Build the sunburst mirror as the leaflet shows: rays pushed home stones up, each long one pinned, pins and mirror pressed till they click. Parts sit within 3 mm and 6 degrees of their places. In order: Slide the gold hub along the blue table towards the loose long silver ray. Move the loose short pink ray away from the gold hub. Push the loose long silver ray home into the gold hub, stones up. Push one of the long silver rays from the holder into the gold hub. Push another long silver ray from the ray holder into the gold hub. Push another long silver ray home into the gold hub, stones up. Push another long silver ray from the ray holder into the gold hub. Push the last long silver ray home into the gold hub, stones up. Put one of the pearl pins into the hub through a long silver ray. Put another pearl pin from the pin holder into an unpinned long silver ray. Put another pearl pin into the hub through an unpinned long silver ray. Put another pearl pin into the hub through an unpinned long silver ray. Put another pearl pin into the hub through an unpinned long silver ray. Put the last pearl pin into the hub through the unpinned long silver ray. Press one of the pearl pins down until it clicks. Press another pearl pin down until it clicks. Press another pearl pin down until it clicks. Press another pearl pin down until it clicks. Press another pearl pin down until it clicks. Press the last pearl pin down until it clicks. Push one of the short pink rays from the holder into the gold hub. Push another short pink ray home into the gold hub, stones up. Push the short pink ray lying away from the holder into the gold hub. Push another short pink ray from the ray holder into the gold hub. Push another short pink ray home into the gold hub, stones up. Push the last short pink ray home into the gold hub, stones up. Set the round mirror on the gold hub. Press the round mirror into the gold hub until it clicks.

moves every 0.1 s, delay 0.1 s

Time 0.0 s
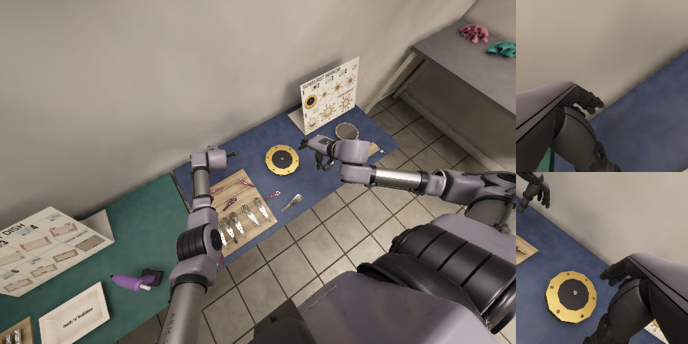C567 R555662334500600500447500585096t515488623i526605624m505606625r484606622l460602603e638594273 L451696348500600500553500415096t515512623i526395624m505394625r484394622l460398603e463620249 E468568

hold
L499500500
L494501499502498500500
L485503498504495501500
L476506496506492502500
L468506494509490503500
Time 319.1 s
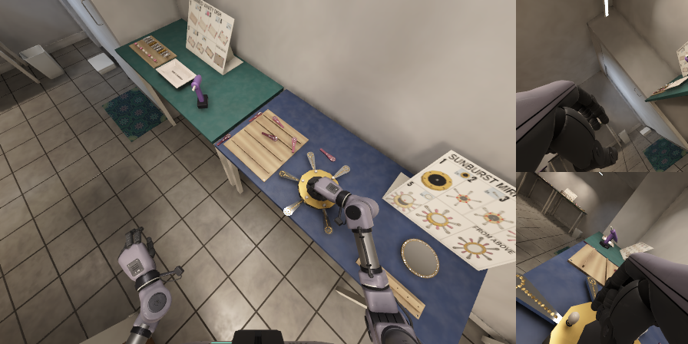C566 R559681307473592527435461565000t521544580i520547624m505544574r489540566l473537559e588648201 L402661260456564563537577447034t515478625i523428625m505428625r489460566l473462559e411619145 E500566

R501509491
R500510497
R500510498
R500509498
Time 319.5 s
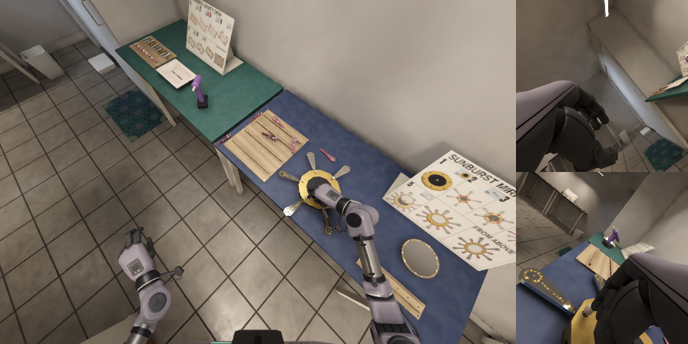C566 R559685303472592528435461565000t521544580i520547624m505544574r489540566l473537559e590646195 L402661260456564563537577447034t515478625i523428625m505428625r489460566l473462559e411619145 E500566

R501512496i500502501
R501515496
R501517496
R500517497i500496499
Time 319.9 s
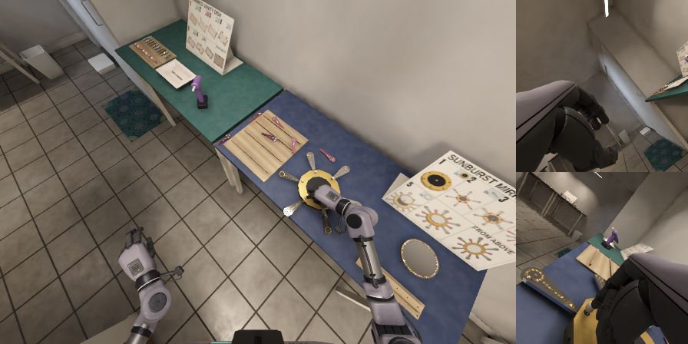C567 R562689298472591529436460566000t521544580i521551626m505544574r489540566l473537559e591650188 L404665258457564563536577447034t515478625i523428625m505428625r489460566l473462559e411622143 E500566

Ri500494498
hold
Ri499493498
R500517497i499493497
R501519495
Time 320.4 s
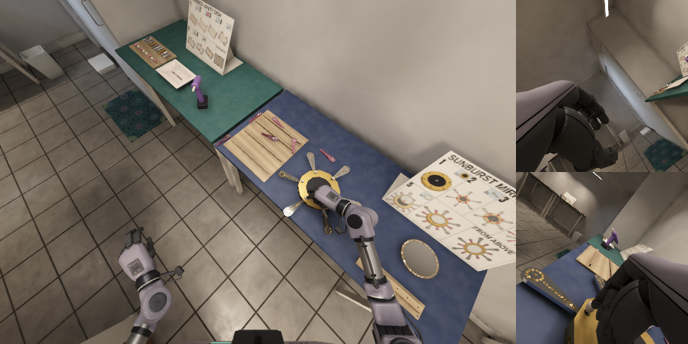C566 R559686302471591529435459564000t521544580i521550625m505544574r489540566l473537559e591646194 L402661260456564563537577448034t515478625i523428625m505428625r489460566l473462559e411619145 E500566

R501518494i499494498
R501517493
hold
R500516494
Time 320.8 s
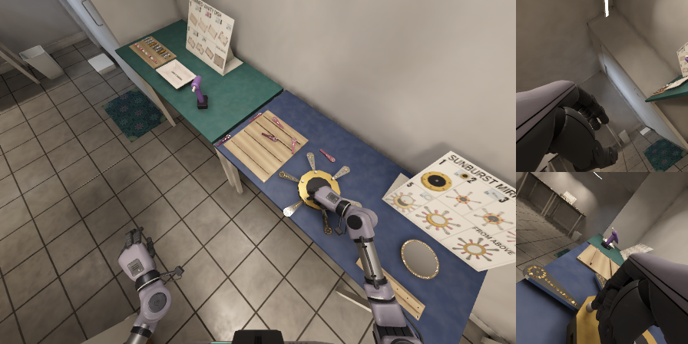C566 R560687302471591529435459564000t521544580i521549625m505544574r489540566l473537559e591646193 L402661260456564563537577448034t515478625i523428625m505428625r489460566l473462559e411619145 E500566

hold
R500515495i499492497
R499510497i499491497
R498503500i499492497
R498495502i499491496
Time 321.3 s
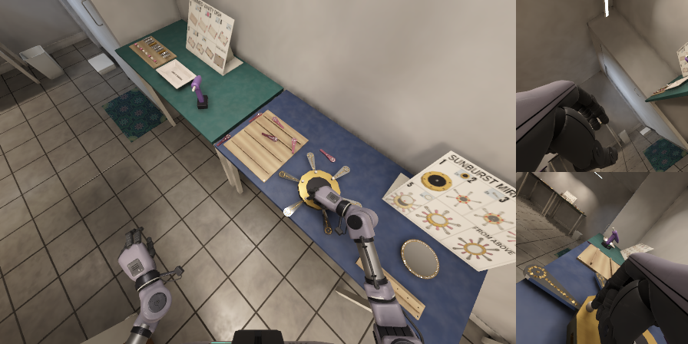C566 R560686302471592528435460565000t521544580i521549625m505544574r489540566l473537559e591646193 L402661260456564563537577448034t515478625i523428625m505428625r489460566l473462559e411619145 E500566

R499487504
R500484504i500499499
R500489502i500501500
R499495500i500502501
